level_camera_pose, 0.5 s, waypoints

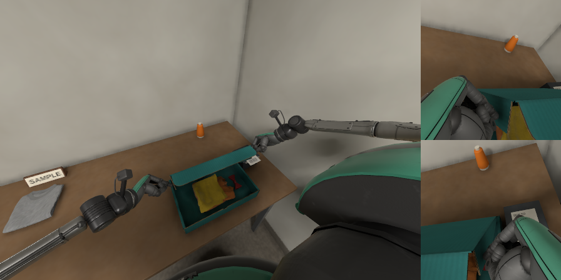R 187 472 442, -61 66 -44, -16 44 88, 0, tips 21 44 81, 17 48 124, 6 44 75, -10 40 66, -23 39 60. L -152 476 279, 78 57 24, 44 -24 -87, 0, tips 21 -44 80, 17 -49 125, 6 -44 74, -10 -40 66, -22 -39 60. Base. Head -26 41. Camera 688, 0 66 75, 100 0 0
R547618360439566456484544588000t500500500i500500500m500500500r500500500l500500500 L462619320578557524544476413000t500500500i500500500m500500500r500500500l500500500 B500500500 E500500

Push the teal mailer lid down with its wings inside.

R548621357440566454483546587000t500500501i500496499 L464623317577558526545478413000i499496501m500501501
